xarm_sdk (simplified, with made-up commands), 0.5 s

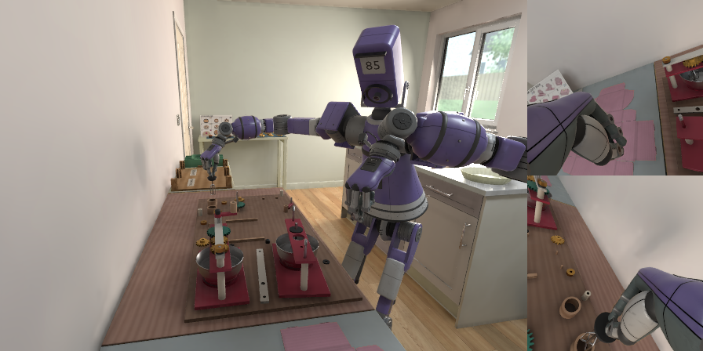R 429 -617 176, 0 0 -100, 99 13 0, 0, tips 14 36 124, 17 53 125, 6 44 63, -10 42 56. L 531 220 274, 0 0 -100, -100 0 0, 0, tips 14 -41 124, 24 -50 125, 6 -50 125, -10 -41 61. Base. Camera 1086 544 542, -62 -73 -28, -76 65 0
right.set_servo_cartesian([428.6, -617.0, 176.1, -180.0, 0.0, 97.4])
right.set_gripper_position(0)
right.move_thumb(14.1, 36.4, 124.0)
right.move_index(16.5, 53.1, 125.3)
right.move_middle(6.4, 44.1, 63.5)
right.move_ring(-10.2, 42.2, 56.1)
left.set_servo_cartesian([531.3, 220.4, 273.6, 179.8, 0.2, -90.0])
left.set_gripper_position(0)
left.move_thumb(14.1, -41.0, 123.8)
left.move_index(23.6, -49.6, 124.9)
left.move_middle(5.8, -49.8, 124.8)
left.move_ring(-9.7, -41.1, 60.8)
base.move(0.0, 0.0, 0.0)

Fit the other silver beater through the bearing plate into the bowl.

right.set_servo_cartesian([440.7, -508.5, 204.2, -179.8, -0.2, 105.1])
right.move_thumb(18.4, 53.8, 117.9)
right.move_index(19.1, 37.2, 118.4)
right.move_middle(6.4, 45.1, 62.8)
right.move_ring(-10.2, 42.6, 55.7)
left.set_servo_cartesian([531.3, 220.7, 273.6, 179.8, 0.1, -90.0])
left.move_thumb(14.6, -44.5, 122.8)
left.move_index(23.2, -48.3, 124.4)
left.move_middle(6.4, -48.2, 124.0)
left.move_ring(-9.7, -41.2, 60.7)
base.move(0.0, -0.3, 0.0)
